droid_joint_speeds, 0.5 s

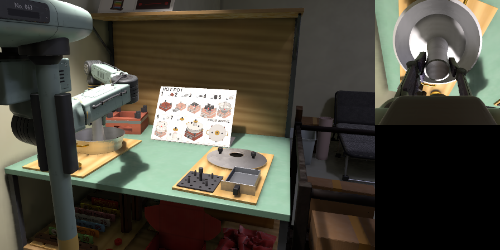R joints 17 98 -84 70 95 -98 43, 817 195 897, 1 0 -100, 19 -98 0, 50. Torso joints 619. Base. Camera -431 -562 1242, 94 24 -25, 25 -97 1

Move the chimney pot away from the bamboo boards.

[0.18, 0.04, 0.08, 0.21, 0.05, -0.06, 0.16, 0.67, 0.000, 0.000, 0.000, 0.000]
